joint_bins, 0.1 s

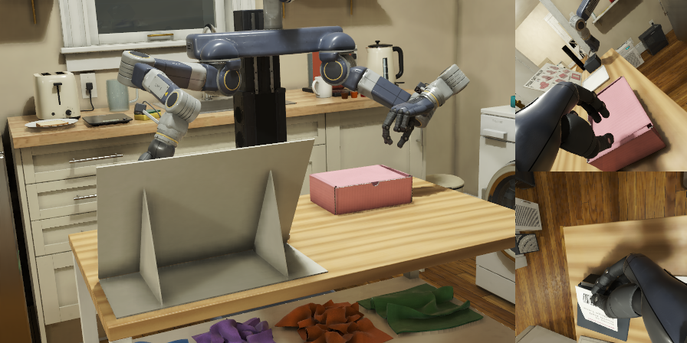R joints 68 100 -107 76 68 -75 -126, 503 -602 127, 53 -75 -40, -53 8 -85, 0, tips 17 45 124, 23 56 125, 2 51 124, -10 40 59, -21 39 54. L joints 41 65 -54 71 108 -92 -66, 512 135 151, -1 -34 -94, 5 94 -35, 23, tips 15 -28 125, 24 -65 125, 6 -66 125, -10 -40 66, -22 -39 59. Torso joints 483. Base. Camera 1950 -869 494, -90 37 -23, 39 92 -5

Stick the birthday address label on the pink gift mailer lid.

127 132 132 126 131 124 124 0 127 129 128 128 128 128 128 129 128 128 129 127 128 129 126 128 128 128 128 128 128 128 61 128 128 128 128 128 128 128 128 128 128 128 128 128 128 128 128 128 128 128
